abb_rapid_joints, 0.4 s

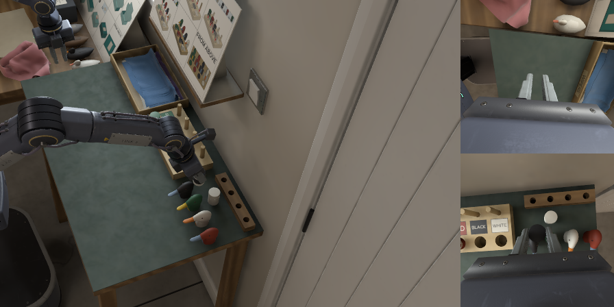R joints 13 37 -5 71 -15 42 -7, 637 -400 108, 42 -4 -91, -10 -100 0, 32. L joints -6 22 6 102 -27 58 -70, 458 180 131, 9 -1 -100, 99 -9 9, 18. Torso joints 446. Base. Camera 93 -1202 1362, 40 50 -76, 85 -52 11
T_ROB_R: MoveAbsJ [13.2,37.2,-4.6,71.0,-15.0,42.0,-6.7], vmax, fine, tool0;
T_ROB_R: g_MoveTo 32.3;
T_ROB_L: MoveAbsJ [-6.2,21.5,5.9,102.3,-26.7,58.0,-70.0], vmax, fine, tool0;
T_ROB_L: g_MoveTo 17.9;
Set_torso [445.5];
Set_base [0.0,0.0,0.0];

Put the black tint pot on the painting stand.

T_ROB_R: MoveAbsJ [1.0,36.3,-9.1,78.6,-19.3,38.5,6.3], vmax, fine, tool0;
T_ROB_R: g_MoveTo 28.5;
Set_base [0.0,0.1,0.0];
